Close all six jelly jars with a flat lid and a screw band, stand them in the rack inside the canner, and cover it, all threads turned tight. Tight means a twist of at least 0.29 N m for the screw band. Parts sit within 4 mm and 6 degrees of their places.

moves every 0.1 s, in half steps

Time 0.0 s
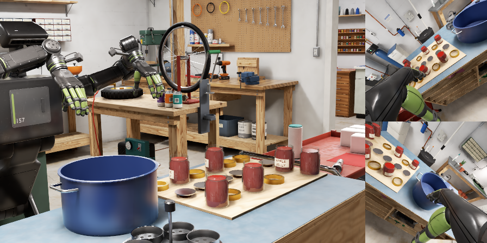C509 R409553641499600500572501430096t515488623i521606624m504606625r487607622l472604602e338523604 L462550717500600500428501570096t515512623i521394624m504394625r487393622l472396602e434529805

R496498500 L496498500
R496492500 L496492500
R498478500e502482502 L496478500e500482500
R498466500e502466500 L498464500e502468500
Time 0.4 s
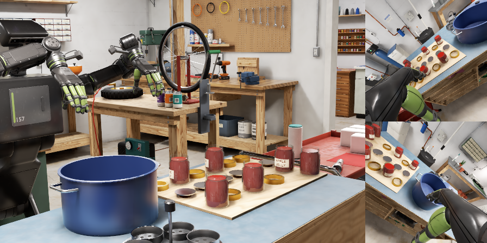C509 R409550641499600500572501430096t515488623i521606624m504606625r487607622l472604602e338521604 L462546717500600500428501570096t515512623i521394624m504394625r487393622l472396602e434527805

R496462500e500462500 L498462498e502466500
R496474498e500474500 L496474498e502476500
hold
hold
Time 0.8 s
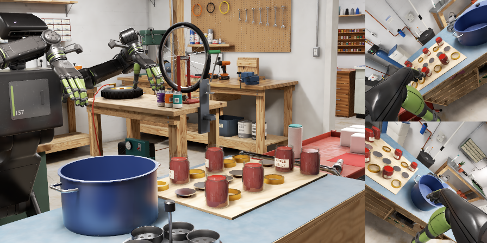C509 R409546640499600500572501430096t515488623i521606624m504606625r487607622l472604602e338515604 L462542717500600500428500570096t515512623i521394624m504394625r487393622l472396602e434522805

hold
hold
hold
B501500500
B506498503
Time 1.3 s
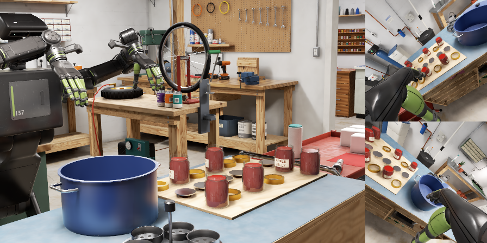C509 R409546641499600500572501430096t515488623i521606624m504606625r487607622l472604602e338515604 L462542717500600500428501570096t515512623i521394624m504394625r487393622l472396602e434522804

B515496507
B526493512
B536491516
R505504490 B544489519
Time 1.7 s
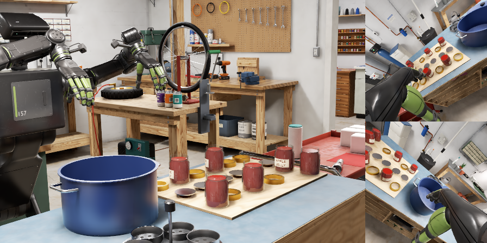C509 R416545635500600500574500433096t515488623i521606624m504606625r487607622l472604602e347515595 L466542713501600499426501567096t515512623i521394624m504394625r487393622l472396602e437521798

B549488521
B552488523
B554487525
B554487524
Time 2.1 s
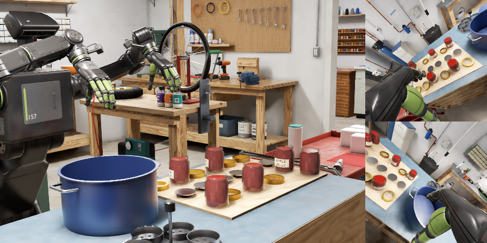C509 R435546620499600500579501438096t515488623i521606624m504606625r487607622l472604602e369515577 L480542701500600500421500562096t515512623i521394624m504394625r487393622l472396602e444522786

B552487523
B547489521
B541490519
L494496504 B533492515
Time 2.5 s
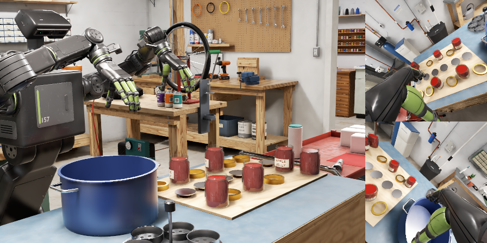C509 R454546608499600500582501443096t515488623i521606624m504606625r487607622l472604602e390515561 L493542692500600500417500556096t515512623i521394624m504394625r487393622l472396602e451522775

B524494511
B514496507
hold
hold
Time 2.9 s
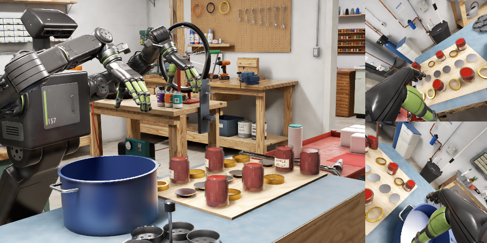C509 R460546605499600500584501446096t515488623i521606624m504606625r487607622l472604602e398515556 L498542690500600500416500554096t515512623i521394624m504394625r487393622l472396602e453523771

hold
hold
hold
hold
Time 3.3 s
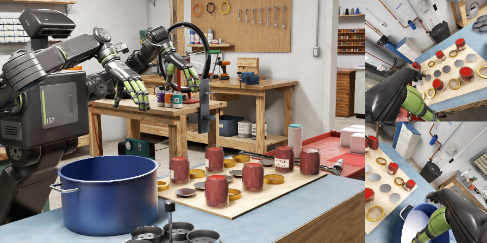C509 R459546606499600500584501445096t515488623i521606624m504606625r487607622l472604602e397515556 L497542691500600500416501554096t515512623i521394624m504394625r487393622l472396602e453522771

hold
hold
hold
R496498500
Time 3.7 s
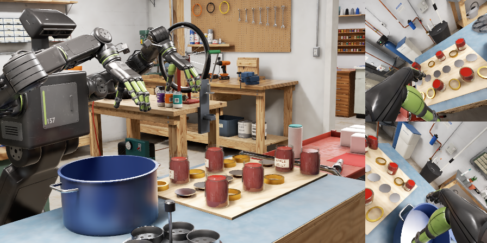C509 R460546605499600500584501445096t515488623i521606624m504606625r487607622l472604602e397515556 L497542690500600500416501554096t515512623i521394624m504394625r487393622l472396602e453522771

Rr500497501
Ri501500500m501500500r500476499l501488505
Ri502500500m502500500r501442481l505457504
Rr502439455l507437481
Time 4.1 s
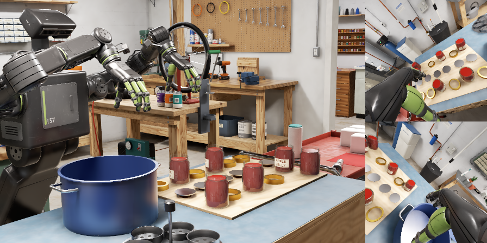C509 R460546605499600500584501445096t515488623i522605624m505606625r487580620l473590608e397515556 L497542690500600500416500554096t515512623i521394624m504394625r487393622l472396602e453522771

Ri502500500r503460449l506449455
Rl502476457
Rr501499487
Rl501500494
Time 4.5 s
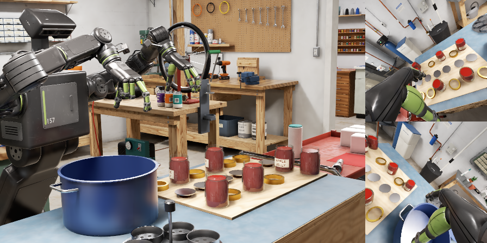C509 R460546605499600500584501445096t515488623i524605624m506606625r490540570l478539564e397515556 L497542690500600500416501554096t515512623i521394624m504394625r487393622l472396602e453522771

Rr500500496l501500496
R496500500502500500500
R494502504506500502500r500500498l500500498
R495506510510500503500r500500499l500500499e500500500
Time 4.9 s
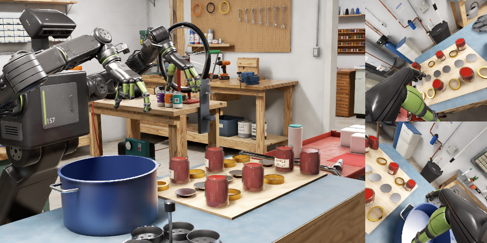C509 R459546606499600502584502445096t515488623i524605624m506606625r490540567l479539560e397516556 L497542690500600500416500554096t515512623i521394624m504394625r487393622l472396602e453522771

R493510515514500505500e498500498
R491512519519502507500e496500496
R488516525525502508500e496502496
R486516529531504510500e494504494
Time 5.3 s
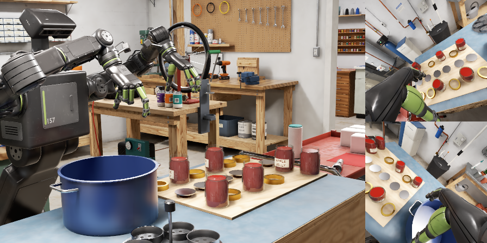C509 R458549611493598516583515446096t515488623i524605624m506606625r490540566l479539560e396516555 L497542690500600500416500554096t515512623i521394624m504394625r487393622l472396602e453522771

R484514533535506513500e493506492
R483512539539508515500e493506492
R481508546545510517500e491504493
R482502549549512518500e489504491
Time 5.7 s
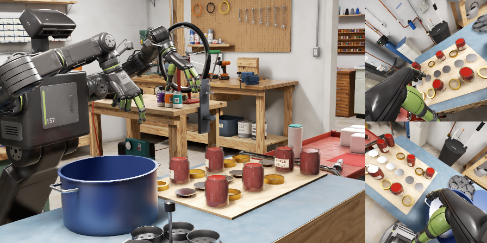C509 R454552621484588545576540449096t515488623i524605624m506606625r490540566l479539560e395517553 L497542690500600500416501554096t515512623i521394624m504394625r487393622l472396602e453522771

R482492551554516520500e489506491
R484482551558522524500e487508489
R488472549562526527500e487508489
R495460546566530529500e485508487
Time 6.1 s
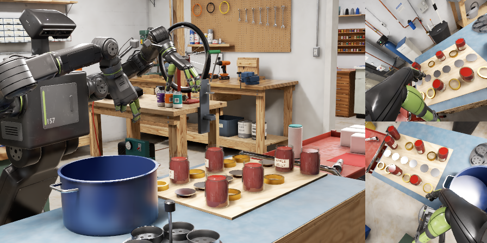C509 R451548634481556580558572463096t515488623i524605624m506606625r490540566l479539560e392518551 L497542690500600500416501554096t515512623i521394624m504394625r487393622l472396602e453522771

R503450540569534533500e485510487
R512438529571538537500e483510487
R525430516573544541500e483510487
R536424501575546545500e483510487
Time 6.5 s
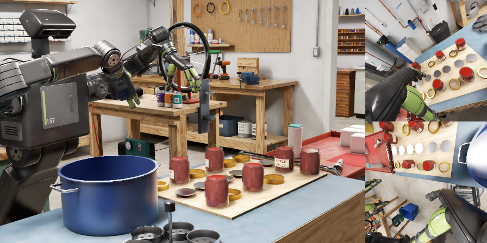C509 R456533642501504600527596496096t515488623i524605624m506606625r490540566l479539560e388520548 L497542690500600500416500554096t515512623i521394624m504394625r487393622l472396602e453522771

R549422482578548548500e483512487
R559428460578550550500e481512487
R568436437578552554500e479510488
R574448416580554556500e479512488
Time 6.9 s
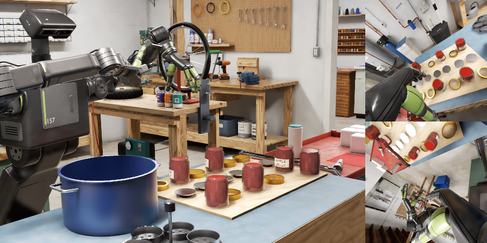C509 R471515633546458578497587549096t515488623i524605624m506606625r490540566l479539560e384522545 L497542690500600500416500554096t515512623i521394624m504394625r487393622l472396602e453522771

R577466398581554558500e481514487
R575486382581554560500e481516487
R570508368581556562500e479510490
R558532361581554560500e477510490
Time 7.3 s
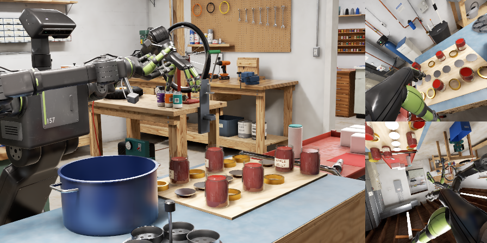C509 R491512605590460520497540592096t515488623i524605624m506606625r490540566l479539560e379524543 L497542690500600500416500554096t515512623i521394624m504394625r487393622l472396602e453522771

R544552358581554560500
R528570362579554560500
R513582353583558560500
R497576330582568554500
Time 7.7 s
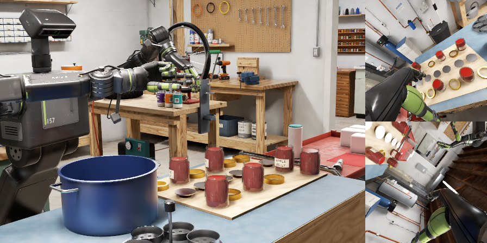C509 R499530572594511469532486594096t515488623i524605624m506606625r490540566l479539560e374526541 L497542690500600500416501554096t515512623i521394624m504394625r487393622l472396602e453522771

R478554307574576545500
R457530305565578533500
R436520312562580523500
R422520335559578518500
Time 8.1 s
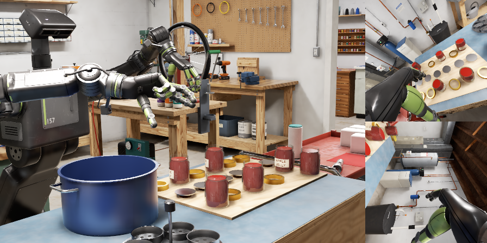C509 R490541528557559442582463543096t515488623i524605624m506606625r490540566l479539560e367526539 L497542690500600500416501554096t515512623i521394624m504394625r487393622l472396602e453522771

R411520356557574514500e476496496
R405518377555570510500e476490498
R404518399551564508500e478490500
R406516419549560506500
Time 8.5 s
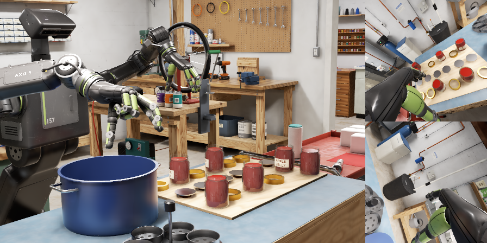C509 R469548500520586454592467479096t515488623i524605624m506606625r490540566l479539560e362525538 L497542690500600500416500554096t515512623i521394624m504394625r487393622l472396602e453522771

R411514436544556503500
R416514448538552503500
R425512461534546503500
R432510473530540502500
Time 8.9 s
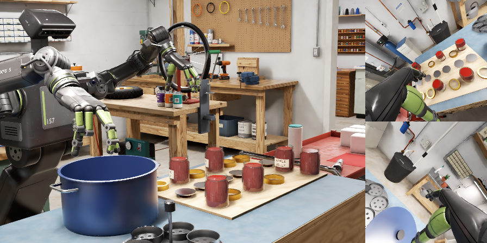C509 R450552489504598479575483437096t515488623i524605624m506606625r490540566l479539560e358525538 L497542690500600500416501554096t515512623i521394624m504394625r487393622l472396602e453522771

R442508480526534500500
R451506486522528500500
R459504491518522503500
R469502494514518501500
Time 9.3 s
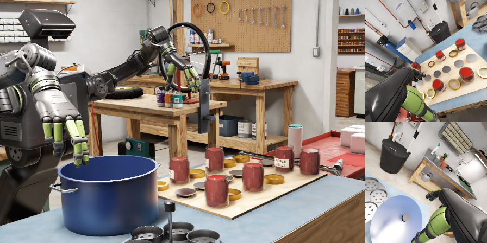C509 R439554486500600496559497420096t515488623i524605624m506606625r490540566l479539560e356525537 L497542690500600500416501554096t515512623i521394624m504394625r487393622l472396602e453522771

R482500497508512501500
R490498501
R496498502500500500500
hold
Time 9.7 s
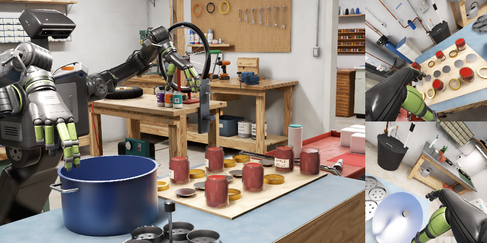C509 R436555486500600500555500416096t515488623i524605624m506606625r490540566l479539560e355525537 L497542690500600500416500554096t515512623i521394624m504394625r487393622l472396602e453522771

R498498500500500500500
hold
R500504500t500505501i500494501m500495500
R502518498
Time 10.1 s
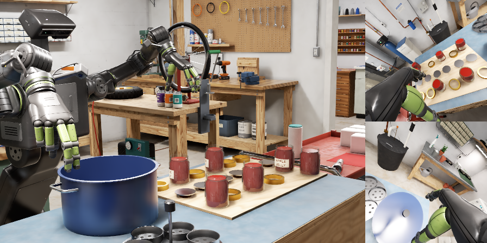C509 R437556486500600500555500416096t515490624i524602625m506604625r490540566l479539560e355525537 L497542690500600500416501554096t515512623i521394624m504394625r487393622l472396602e453522771

R503540492502500498500t500505501m500495500e500508498
R507566483504500498500t500504501m500499500
R510592475504500498500t500502500m500498500
R514614471504498496500t500501500
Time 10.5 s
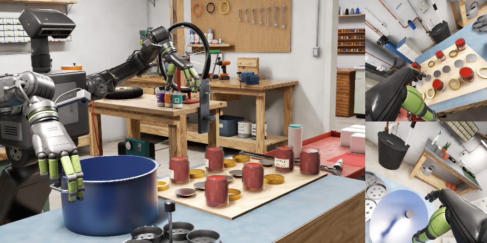C509 R439573481501600503555502417090t515495624i524599625m506601625r490540566l479539560e357530537 L497542690500600500416501554096t515512623i521394624m504394625r487393622l472396602e453522771

R514618471504498496500
R510608473504500496500
R508588479504500496500 L498498502
R505560486e524524500
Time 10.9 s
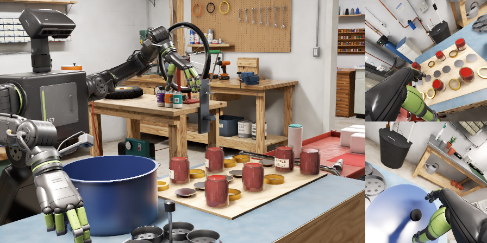C509 R442596476504600506556503417090t515495624i524599625m506600625r490540566l479539560e362541536 L497542690500600500416500554096t515512623i521394624m504394625r487393622l472396602e453522771

R503534492
R500512498
hold
hold
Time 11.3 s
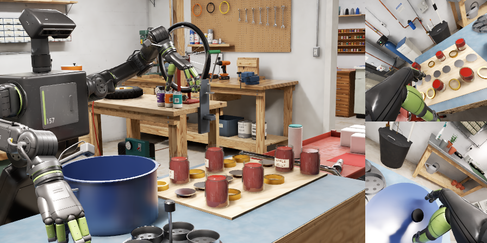C509 R442599475504600506556503417090t515495624i524599625m506600625r490540566l479539560e364542537 L497542690500600500416501554096t515512623i521394624m504394625r487393622l472396602e453522771

hold
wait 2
R498496502
R498494502
hold
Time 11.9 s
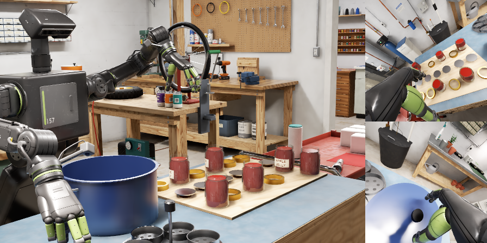C509 R442598475504600506556503417090t515495624i524599625m506600625r490540566l479539560e364542537 L497542690500600500416500554096t515512623i521394624m504394625r487393622l472396602e453522771

hold
R498498502
Rt500504500i500496500m500496500
R498502502t500512500i500488500m500488500
R498510502502500500500t500512500i500488500m500488500
R500520502t500512500i500489500m501488500
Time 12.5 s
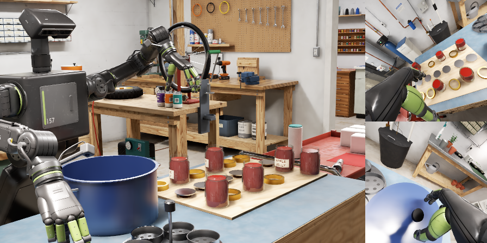C509 R442600475504600507556503417071t515504624i524589625m506590625r490540566l479539560e364543537 L497542690500600500416501554096t515512623i521394624m504394625r487393622l472396602e453522771

R504528502500500498500t500512500i500488500m501488500
R504530502t500512500i500488500m500488500
R502528502t500511500i500488500m500488500
R502520502t500510500i500488500m500488500
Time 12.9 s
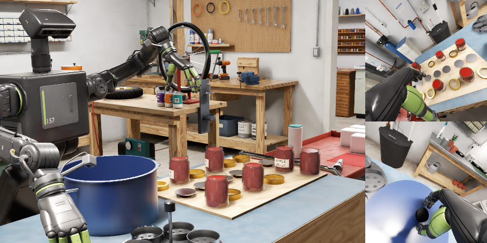C509 R443606475505600507556503417043t515517624i524576626m506576625r490540566l479539560e366546537 L497542690500600500416500554096t515512623i521394624m504394625r487393622l472396602e453522771

R500510500t500509500i500488500m500488500
R498502500t500510500i500494500m500493500
Rt500503499i499498499m500498499
Rt501519495i498492497m499493496r500501498l500501498
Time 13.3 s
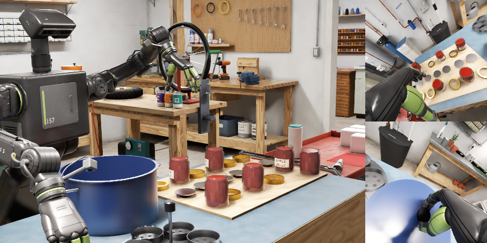C509 R443608475505600507556503417032t515522625i524569626m506569626r490540566l479539560e367547537 L497542690500600500416501554096t515512623i521394624m504394625r487393622l472396602e453522771

R498502502t503532488i498484494m499485493r500500497l501500497
Rt504538485i498480494m499482492l501500497
Rt504536485i498481494r500500497l501500497
R498494502t504537485i497479494m500481493r500500497
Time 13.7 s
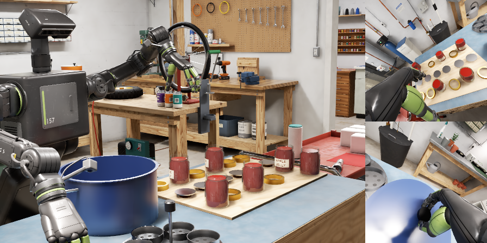C509 R443608475505600507555503417029t515524624i524568625m506569625r490540563l479539557e367547537 L497542690500600500416501554096t515512623i521394624m504394625r487393622l472396602e453522771

R498488502i497479493l500500498
R492480505r500500497l500500498
R485472511
R468470524500504500500t505537485m499480492r500500497l500501498
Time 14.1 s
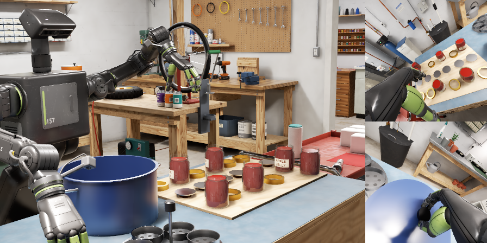C509 R442606476504600507556503417029t515524624i525568625m507569625r491540560l479539554e363545537 L497542690500600500416500554096t515512623i521394624m504394625r487393622l472396602e453522771

R449472538498506500500e425474492
R430482551498508500500
R414492562498510502500r499501499l500501498
R409498567498512502500
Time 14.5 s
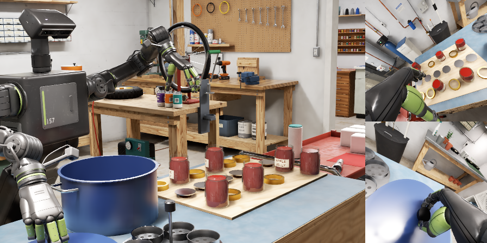C509 R427603486504600505550502413029t515524624i525568625m507569626r491540558l479540552e343542536 L497542690500600500416501554096t515512623i521394624m504394625r487393622l472396602e453522771

R407500569498512502500
R407500571498512504500t505537485r500501499l500501499
R407500569498512504500
R407500569498510504500
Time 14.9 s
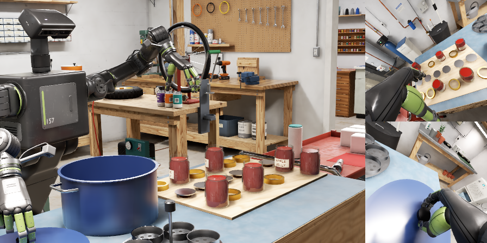C509 R406604501502600502542501409029t515524624i525568625m507569626r490541557l478542551e321542542 L497542690500600500416500554096t515512623i521394624m504394625r487393622l472396602e453522771

R409502569498510504500r500502499
R418504560500510502500
R432506551500508502500
R453510536500506502500
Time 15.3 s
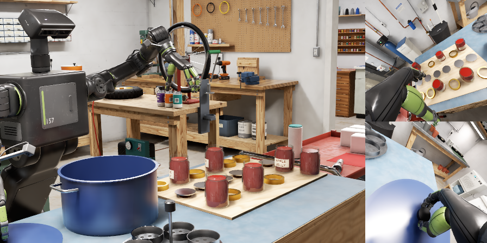C509 R388606514501600501535500406029t515524624i525568625m507568626r490543556l478542551e304542551 L497542690500600500416501554096t515512623i521394624m504394625r487393622l472396602e453522771

R472514522500504502500
R487514511
R496514504
R500508500t506537485
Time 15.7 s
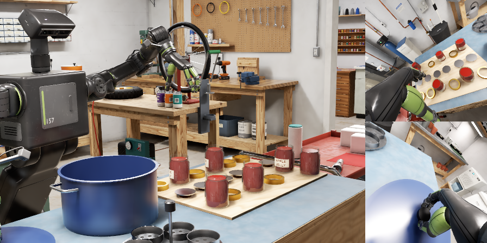C509 R384610517500600501533500406029t515524624i525568625m507568626r490543556l478542551e302542553 L497542690501600500416501554096t515512623i521394624m504394625r487393622l472396602e453522771

R500504500
hold
hold
hold
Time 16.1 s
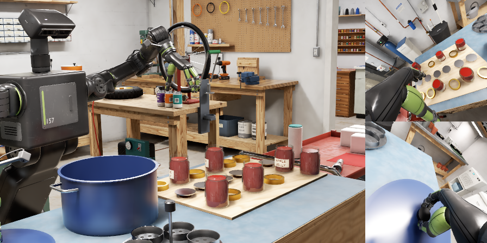C509 R384610517500600500533500406029t516524624i525568625m507568625r490543556l478542551e302542553 L497542690501600500416501554096t515512623i521394624m504394625r487393622l472396602e453522771

Rt504533488i496482494m498483493
R500500502t502514497i498492499m499493498
R502494502500498500500t500499500i500501500m500501500e498506502
R506486502t500497500i501503500m501503500e500506502
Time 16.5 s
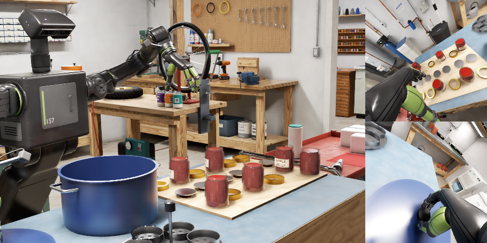C509 R384610517500600501534500406031t516523625i525569626m507569626r490543556l478542551e302542553 L497542690501600500416501554096t515512623i521394624m504394625r487393622l472396602e453522771

R524474500500496500500t500496500i501505500m501505500
R546466499500494500500t500488499i500513499m500514499r500499504l500499503
R572464499500492500500t500478499i499522499m500523499
R596464497500488500500t499482500i499519500m499518500r500498507l501498506
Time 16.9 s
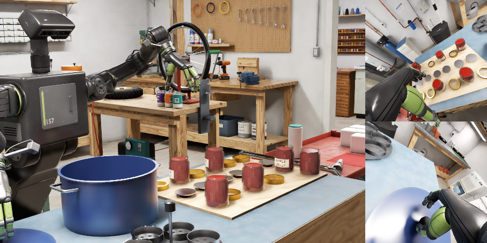C509 R394604517501600501538500407056t516511624i525581625m507582625r490542559l478541553e308543548 L497542690501600500416501554096t515512623i521394624m504394625r487393622l472396602e453522771

R612466498500486502500t499490500i499511500l500499503e594490447
R618466499500484500500i499503500r500500503e603482454 Le500500502
R622466499498484500500r500500502l500500502
R620468499498484500500r500500502
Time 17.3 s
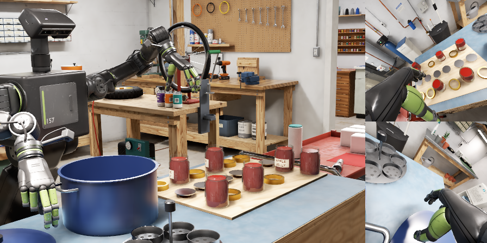C509 R420597516499600500548501413076t515501624i524592625m506592626r490541563l478540556e331540538 L497542690500600500416500554096t515512623i521394624m504394625r487393622l472396602e453522771

R618466501500484498500
R618466499500484498500r500500502l500500502
R618466499500484498500r500499501e606484498
R618466499500484500500e613478508
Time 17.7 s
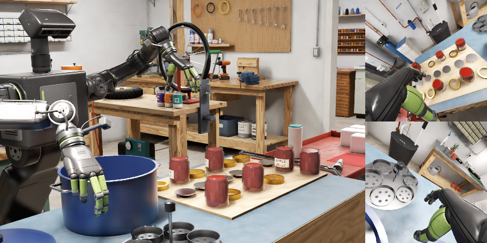C509 R447590516500600501559501419076t515501624i524592625m506592626r490541566l478540559e355537536 L497542690500600500416500554096t515512623i521394624m504394625r487393622l472396602e453522771

R618468497498486500500l501499501
R618468499498486498500
R612472500500484498500
R604480498500486498500
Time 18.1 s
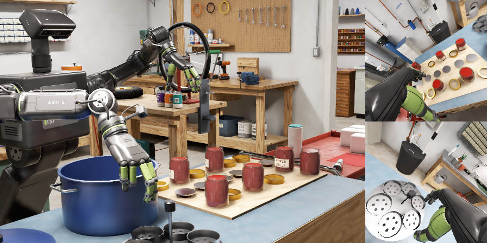C509 R474583516499600501568502427076t515501624i524592625m506592626r490540566l479539560e380535541 L497542690500600500416501554096t515512623i521394624m504394625r487393622l472396602e453522771

R582486498498490498500
R558492498498492498500
R530496496
R510498497
